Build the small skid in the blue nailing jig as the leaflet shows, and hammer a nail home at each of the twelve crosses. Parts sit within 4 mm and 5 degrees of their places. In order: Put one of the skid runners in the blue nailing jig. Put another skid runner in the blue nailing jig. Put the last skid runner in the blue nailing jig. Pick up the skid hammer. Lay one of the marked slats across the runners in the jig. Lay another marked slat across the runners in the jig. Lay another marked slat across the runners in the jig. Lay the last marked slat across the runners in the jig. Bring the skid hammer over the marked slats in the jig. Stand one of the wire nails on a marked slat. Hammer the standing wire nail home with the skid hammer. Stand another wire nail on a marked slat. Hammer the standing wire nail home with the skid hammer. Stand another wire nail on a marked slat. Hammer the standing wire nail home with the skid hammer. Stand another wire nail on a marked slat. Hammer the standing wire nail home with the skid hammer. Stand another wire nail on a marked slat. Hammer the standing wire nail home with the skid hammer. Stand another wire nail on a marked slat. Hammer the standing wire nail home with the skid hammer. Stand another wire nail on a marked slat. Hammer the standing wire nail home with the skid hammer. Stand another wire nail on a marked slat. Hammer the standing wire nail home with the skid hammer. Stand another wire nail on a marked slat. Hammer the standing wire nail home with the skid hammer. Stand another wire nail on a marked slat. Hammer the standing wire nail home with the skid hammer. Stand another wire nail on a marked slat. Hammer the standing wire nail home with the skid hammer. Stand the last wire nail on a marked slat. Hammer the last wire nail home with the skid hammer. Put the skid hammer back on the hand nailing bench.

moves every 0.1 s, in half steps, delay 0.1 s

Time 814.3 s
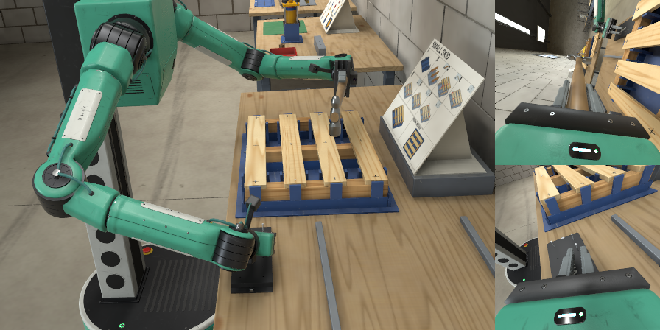C527 R499679510526546585596500471014e398627485 L561626608483498401498600499032e498635722

L498494498
L496522492502500500500
L489652482542500491500
L487740484567500484500
L494550500510500498500e502500496
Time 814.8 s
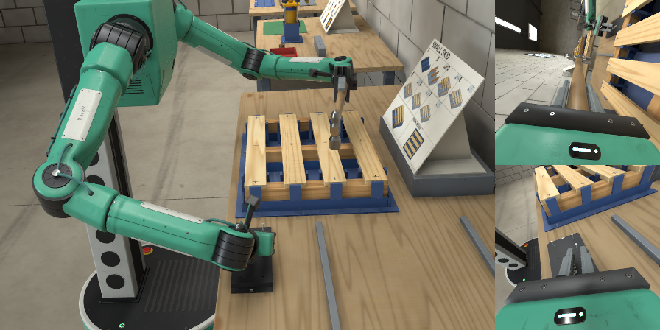C527 R499678510526546585596500471014e398627485 L560639606483513402502599513032e499635721

L501352516458500511500e500496510
L500464508504500500500e514476514
L488656494556500486500e518478497
L494550502516500497500e502498500
L505342516454500512500
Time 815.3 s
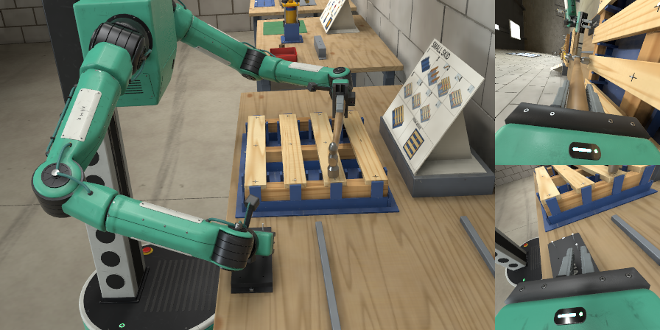C527 R499678510526546585596500471014e398627485 L559652606483524404504597523041e499635721

L500466508498500500500
L490654494552500486500e516480495
L492550502514500498500e504494504
L505318518446500514500e494508502
L505312520450500512500e500500502
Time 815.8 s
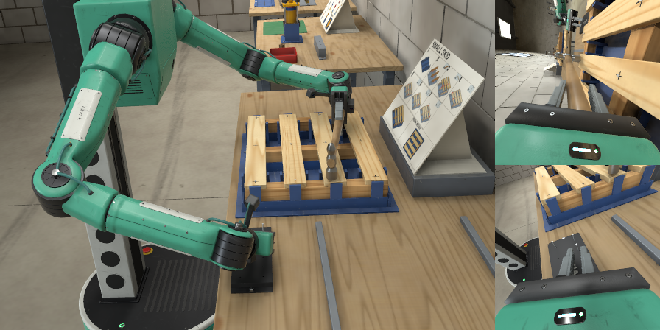C527 R499679510526546585596500471014e398627485 L559649606483519403503598518035e498636721

L498410512476500503500e502498496
L498492506e498506494
Le500504492
hold
hold
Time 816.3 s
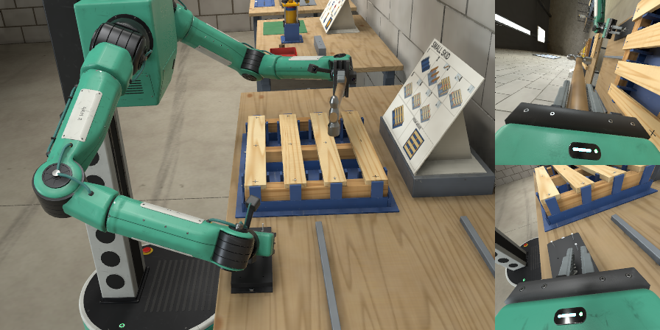C527 R499679510526546585596500471014e398627485 L560626608483498401499600498032e498636722

L500494502
L504520498500500500500
L502650486542500491500
L493742482569500484500e513488484
L494552500512500498500e502498498
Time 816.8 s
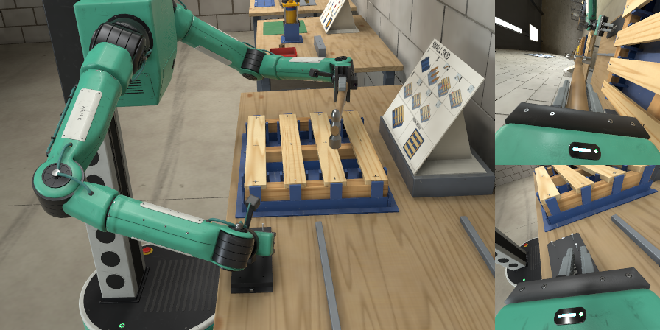C527 R499678510526546585596500471014e398627485 L561639607483512402502599512031e499635721

L497350516458500513500
L498466506504500500500
L490656492556500486500e520474497
L494552504516498497500e506490508
L503320520448500512500e492508508
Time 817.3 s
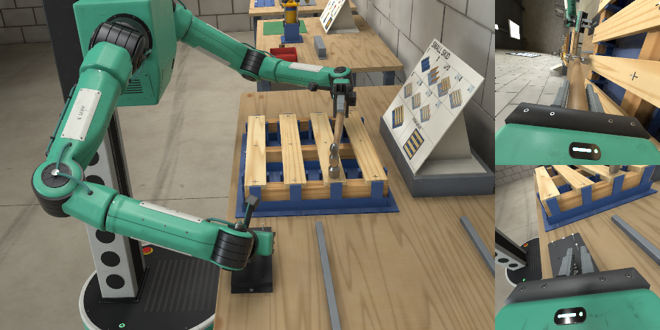C527 R499678510526546585596500471014e398627485 L559652605483523404504597523041e499635720

L501312522450500510500e498502506
L496406512474500503500e502500496
L496490506e498506494
Le500504492
Le500504492
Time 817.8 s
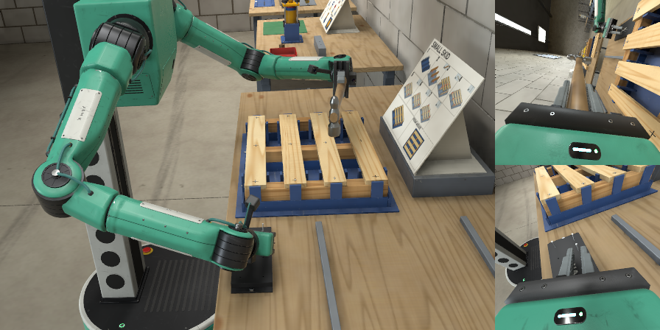C527 R499679510526546585596500471014e398627485 L560626608483498401499600498032e498636722

Le500506492
Le498508490
L502494504e500506488
L504518504500500500500e504502490
L498650490542500491500e508496490
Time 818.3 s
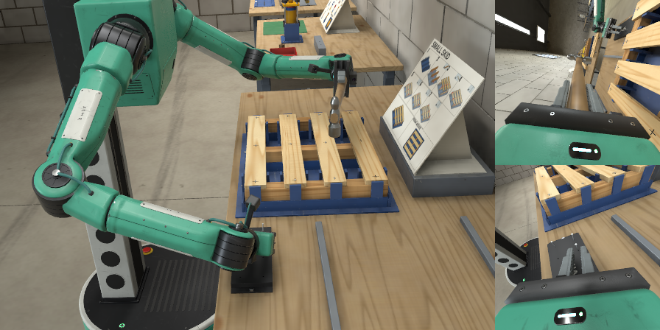C527 R499678510526546585596500471014e398626485 L560626608483498401499600499032e498635722

L492740486569500484500e511492484
L494554500512500498500e500502496
L499348516458500511500e494506508
L498462508502500500500e510482510
L490654492556500486500e518478493
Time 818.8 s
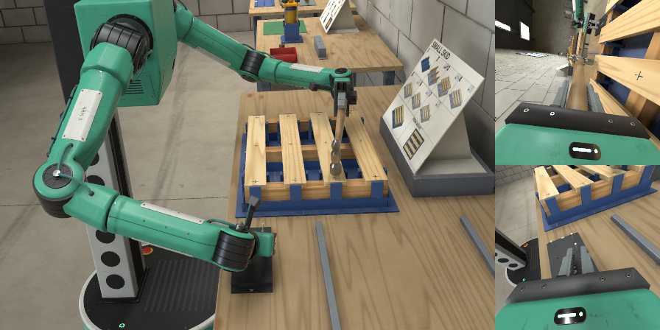C527 R500679509526546585596500471014e398627485 L561639607483507402500600507034e498636721

L494554502516500497500e502498500
L501318516448500512500e492510504
L501310522450500512500e496502506
L496408514e502498498
Le500504496
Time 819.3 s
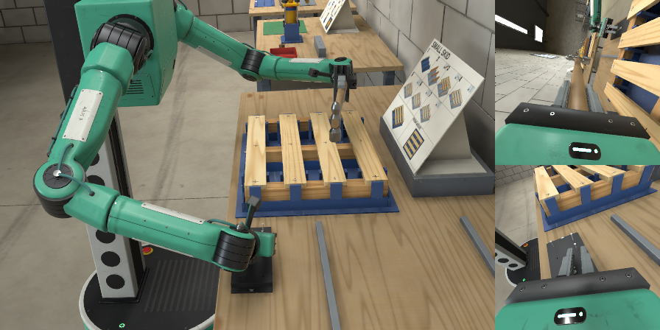C527 R500679509526546585596500471014e398627485 L560626608483497402499600497032e498636722

L500496502e502500494
Le500504492
Le498506492
L498492504e498508492
L498490504492500500500e498508490
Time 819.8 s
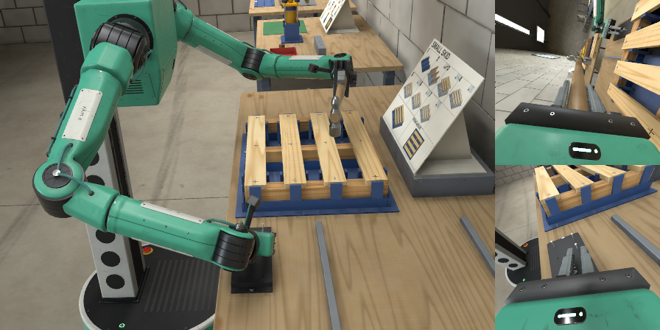C527 R499679510526546585596500471014e398627485 L560626609483499402498600499032e498635722

Le498508490
Le498506490
Le498508490
Le498508490
Le498508490
Le498508490
L498496500e500508490
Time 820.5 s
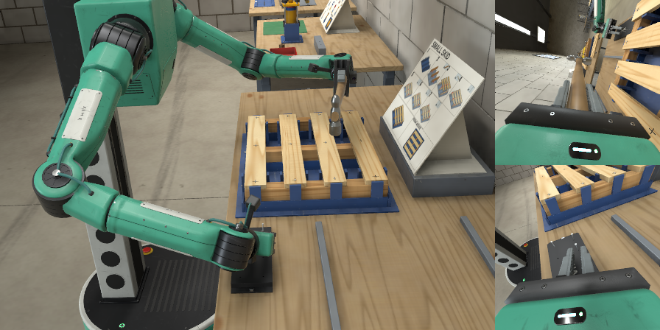C527 R499679510526546585596500471014e398627485 L560625609483498402499600498032e498635722

L498496498e500508488
L496578488520500495500e502500490
L491726478566500486500e511488484
L492670490548500490500e508494490
L496404510466500507500e490516500
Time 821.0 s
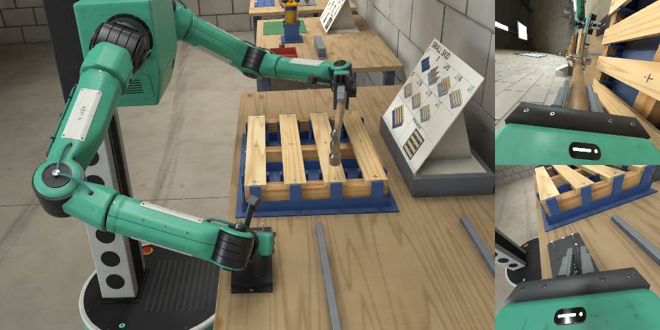C527 R499678510526546585596500471014e398626485 L560648606483522404504598522035e500633721

L499374516466500507500e496504510
L494590500542500491500e516480497
L494634496548500490500
L500402510472500507500
L500376512466500507500e494504508
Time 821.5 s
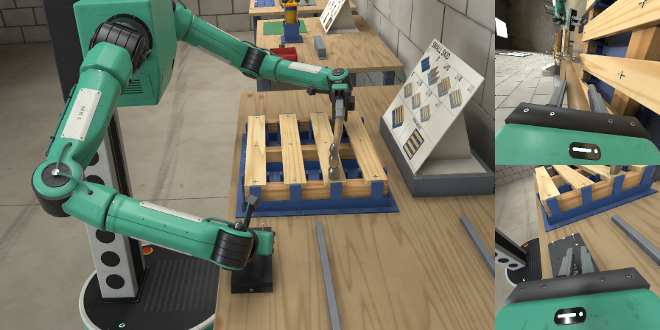C527 R499678510526546585596500471014e398627485 L559652606483526405505597526043e499634721

L494594498536500491500e514480500
L492634496542500491500e510488494
L498404512470500507500e492510502
L503290522442500514500e492508506
L501360520464500505500e500498502
